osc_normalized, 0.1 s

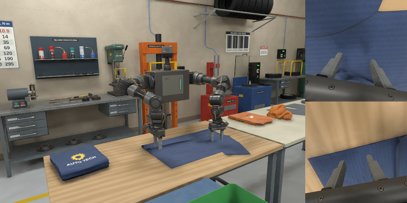R 506 -382 84, 0 0 -100, -100 0 0, 48. L 568 75 53, 0 0 -100, -26 -97 0, 63. Base. Camera 1617 -1022 621, -86 47 -19, 49 87 -3

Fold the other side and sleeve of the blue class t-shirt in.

[0.000, 0.000, 0.000, 0.000, 0.000, 0.000, 0.13, 0.006, 0.001, 0.004, 0.000, 0.000, 0.000, -0.15, 0.000, 0.000, 0.000]
